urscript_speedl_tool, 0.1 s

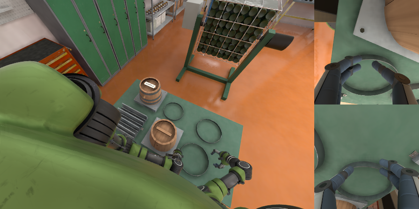R 456 947 50, -21 98 -1, 11 2 -99, 59, tips 0 -39 145, 12 37 146, -12 37 146. L 168 948 63, 20 98 -2, 19 -2 98, 23, tips 0 21 145, 12 -19 146, -12 -20 147. Base. Camera 1004, 0 86 51, 100 0 0

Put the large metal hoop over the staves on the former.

speedl(in_tool([0.000, 0.000, 0.000, 0.00, 0.00, 0.00]), a=5) # right
rq_move(135) # right
set_thumb([0.000, 0.000, 0.000]) # right
set_index([0.000, 0.000, 0.000]) # right
set_middle([0.000, 0.000, 0.000]) # right
speedl(in_tool([0.000, 0.000, 0.000, 0.00, 0.00, 0.00]), a=5) # left
rq_move(209) # left
set_thumb([0.000, 0.000, 0.000]) # left
set_index([0.000, 0.000, 0.000]) # left
set_middle([0.000, 0.000, 0.000]) # left
set_base([0.000, 0.000, 0.00])
